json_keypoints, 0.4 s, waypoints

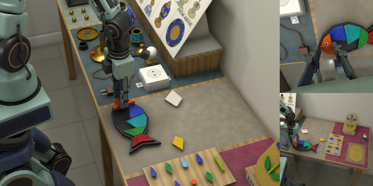R 326 -102 57, 0 0 -100, -7 -100 0, 41. Camera -96 -925 959, 37 62 -69, 86 -52 0
{"arm": {"points": [325.8, -102.0, 176.7, 327.7, -71.7, 56.8, 323.4, -132.2, 56.7]}}

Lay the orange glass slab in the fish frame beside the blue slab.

{"arm": {"points": [326.7, -102.3, 163.6, 328.0, -76.7, 43.7, 324.8, -127.6, 43.6]}}
